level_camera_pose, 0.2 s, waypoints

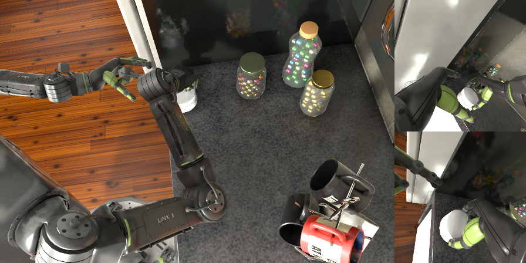R -134 888 563, 0 100 0, 42 0 91, 51, tips 15 3 125, 14 91 125, 7 45 63, -10 43 56, -22 42 51. L -242 836 577, 91 26 -32, -33 1 -94, 96, tips 15 11 123, 23 -103 125, 7 -104 125, -10 -40 66, -21 -39 59. Camera 942, -9 90 44, 100 9 0
R467722391500600500542500591051t500500500i500500500m500500500r500500500l500500500 L439709394591526468467501406096t500500500i500500500m500500500r500500500l500500500

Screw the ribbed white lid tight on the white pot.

R467723391500600500542500591035t501532497i504466497r500499500l501500500 Lt500501500i500499500l500500499
